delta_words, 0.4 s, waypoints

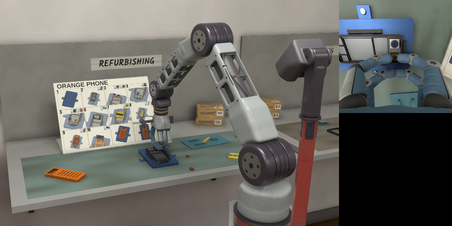R -30 643 1626, -1 100 1, -38 -1 92, 8, tips 18 -13 130, 18 11 131, -18 6 129, -18 -6 129. Base. Camera 661, 0 29 96, 100 -1 0

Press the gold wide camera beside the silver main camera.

R up 7 tipaway 0 open 4t500499500i500502500m500503500r500497500 B500500500
